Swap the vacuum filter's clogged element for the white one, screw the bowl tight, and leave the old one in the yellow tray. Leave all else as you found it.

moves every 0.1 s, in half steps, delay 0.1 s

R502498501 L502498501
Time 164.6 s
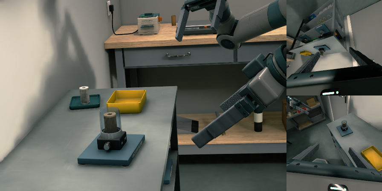C516 R537561623470567432426527561128e584579719 L526578465440565546449514415128e639575417

R496502498 L499498508498502499500
R488508493501502503500 L493500517494504500500
R478516486503504503500 L486500529489506500500
R469522481504504506500 L481500540486510498500
R464524478504504506500 L480500544486510498500
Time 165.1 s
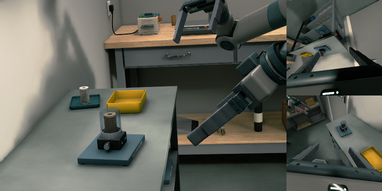C516 R534563621468568434426526562128e582579718 L524578469441567545447510416128e637571415

R462524477504504506500 L478500543486510498500
R462524476504506506500 L478502543485510500500e441476501
R461524475504506506500 L478502543483512499500e424518516
R459526474504506506500 L476502546484514498500e407552531
R458526476506506507500 L475500548484514498500e401562539
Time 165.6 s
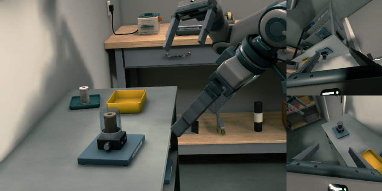C516 R525569616463568437427521566128e577583711 L519579478446574541440501420128e626562413

R453530472505506509491 L471502553484514498500e386566554
R437540463506508511500 L464502571477520497500e363556568
R419552451508510512478 L451504590472526495500e342536581
R408558444510512513500 L444506602466530492500e334510591
R406558445512512514488 L443508604466530492497e345486591
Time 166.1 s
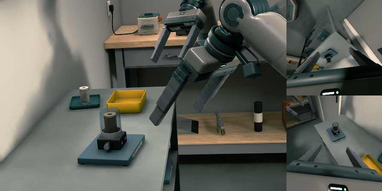C516 R511578607455569443430512571106e571589702 L510580493455582536428491431128e599574425

R413554449512510514500 L445510605467532491500e364464582
R426546454510510513496 L446510603469532491497e376442578
R447534467506508511500 L447512601472534490500e386432580
R465522479 L447516601472534490496e394434588
R484510491 L446518603474536489500e402436595
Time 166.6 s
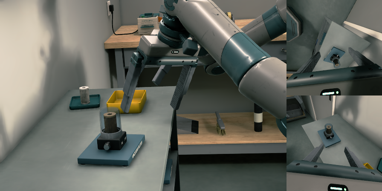C516 R494589596445568452435501576090e563595687 L497584516470592524412483455118e568566444

L446522603475536487495e405438608
L446524603478536486500e414436612
L444526602478536486495e419446627
L444526602480536485500
L445526601481536483496
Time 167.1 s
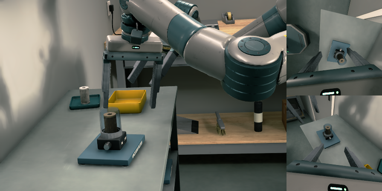C516 R492590596444568452435500576090e563596686 L483589539486598511402488485108e547551467

L449524596483534484500
L456522584486530488500
L469518563490522492500
L481512540494528493500
L490506518499558497500
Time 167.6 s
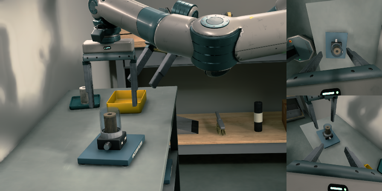C516 R492590596444568452435501576090e563596686 L473594557499600500400499509104e536544498

L498502506500592500500
L501500498502614501500
L503500499502622501500
L503498499502624501500
L503498499502624501500
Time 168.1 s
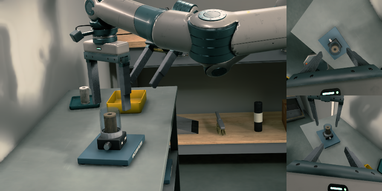C516 R492590596444568452435501576090e563596686 L472594559500600500433500575104e535541503

L503498499500624500500
L503498497500624500500
L503498499500624500500
L503498499500610500500e502502505
L503498499500572500500
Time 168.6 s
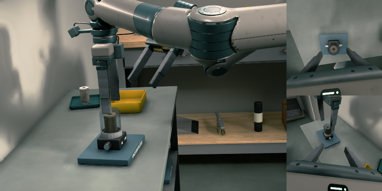C516 R492590596444568452435501576090e563596686 L472594559500600500523500597104e535539502

hold
hold
hold
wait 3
R503496497 L505496498
R503494497 L506496496
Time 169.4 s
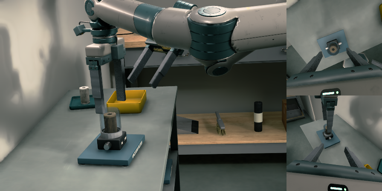C516 R492590596444568452435501576090e564596686 L472595559501600500544500590104e535540502

hold
R503496497 L503496497
hold
hold
L503500499500500500495
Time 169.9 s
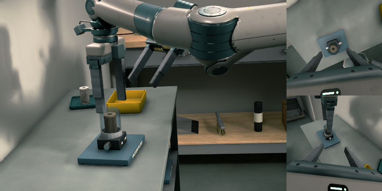C516 R493589595444568452435501576090e564595686 L472594559501600500544500590104e535539502

L500514500
L498532499500500500486
R503498499 L494558500
L490574498501500503488
L494572500
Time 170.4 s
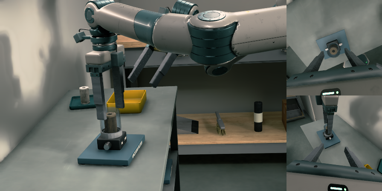C516 R493589595444568452435501576090e564595686 L471601559501600500544500590078e535542503

L498556499
L503530499
hold
hold
L503498499500500500460
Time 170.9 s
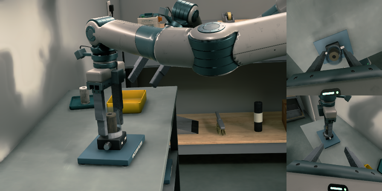C516 R493589595444568452435501576090e564595686 L471611559500600500544500590077e535548503

L503498499500500500460
L503498499500500500460
L503498499500500500490
L503498499500494500490
L503498499500456500490
L503498499500412500500
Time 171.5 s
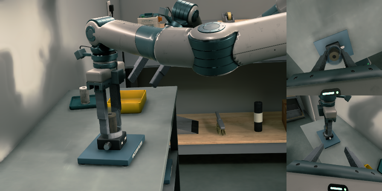C516 R493589595444568452435501576090e564595686 L470611559500600500544500590056e535548503

L503498499500380500500
L503498499500370500500
L503498499500370500500e501516513
L503498499500370500500
L503498499500370500500
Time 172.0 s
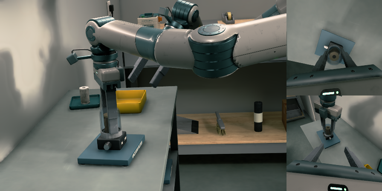C516 R493589596444568452435501576090e564595686 L470611559500600500464500593056e536550503

L503498499500370500500
L503498499500370500500
L503498499500370500500
L503498499500370500500
L503498499500370500500e503520514
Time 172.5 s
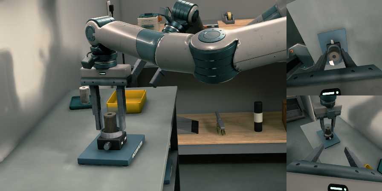C516 R493589596444568452435501576090e564595686 L470611559500600500402500519056e536552504

L503498499500370500500
L503498499500370500500
L503498499500370500500
L503498499500370500500
L504498500500370500500
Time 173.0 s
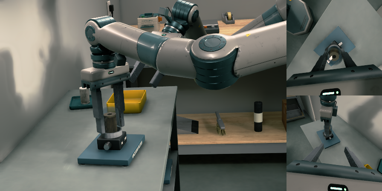C516 R493589595444568452435501576090e564595686 L470611559500600500432500427056e536556506

L504498500500370500500
L504498500500370500500e503520519
L504498500500370500500
L504498500500370500500
L504498500500370500500
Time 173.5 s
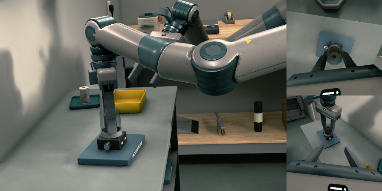C516 R493589595444568452435501576090e564595686 L470610559500600500526500403056e537560508

L504498500500370500500
L504498500500370500500
L504498500500370500500e503520523
L504498500500370500500
L504498502500370500500
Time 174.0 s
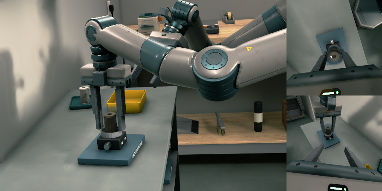C516 R493589595444568452435501576090e564595686 L470610559500600500596500471056e538564510

L504498502500378500500
L502498501500414500500
hold
hold
hold
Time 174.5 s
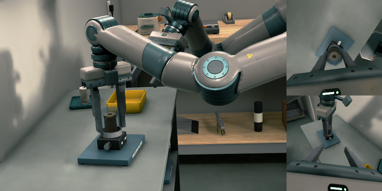C516 R493589595444568452435500576090e564595686 L470610559500600500589500546056e539567513

hold
L503498499500500500513
hold
L503498499
hold
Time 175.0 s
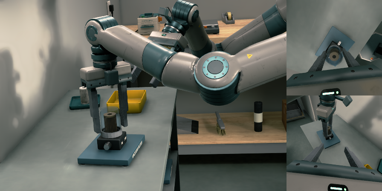C516 R493589596444568452435501576090e564595686 L470610559500600500588500547069e539567514

L503498499500526500500
L503496499500568500500e492470482
L503498499500606500500e488454471
L503496497500626500500
L503498497503632499500
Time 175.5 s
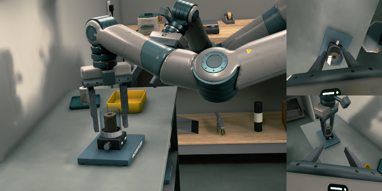C516 R493589596444568452435501576090e564595686 L470610559500600500599500515069e538564511

L503498497503632499500
L503498499502630501500
L503498499500630500500
L503496499500632500500
L503496499500632500500
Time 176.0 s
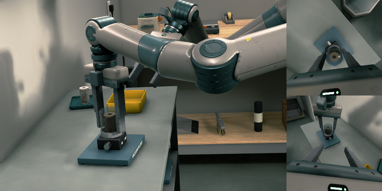C516 R493589595444568452435501576090e564595686 L470611559500600500565500424069e537558507

L503498497500632500500
L503498499502632501500e496488500
L503498497501632498500
L503498499501630498500
L501496498500630500500
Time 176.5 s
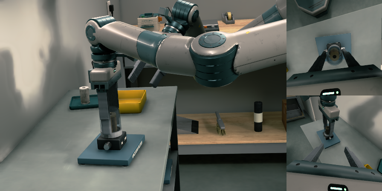C516 R493589595444568452435501576090e564595686 L471611559500600500468500405069e536554505

L503496499502630501500
L503498497502632501500
L503498499500632500500
L503498499500632500500e498492506
L503498499500632500500
